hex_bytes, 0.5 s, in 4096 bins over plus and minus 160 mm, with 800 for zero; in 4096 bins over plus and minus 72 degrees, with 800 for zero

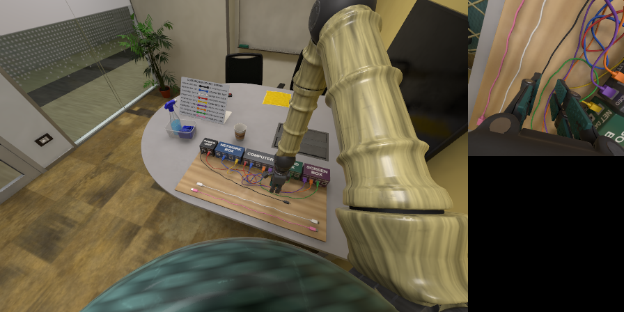R 214 788 474, 0 100 0, 16 0 99, 28. Camera 890, 0 75 66, 100 0 0

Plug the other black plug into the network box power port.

4FE6B69EF803805924BFD
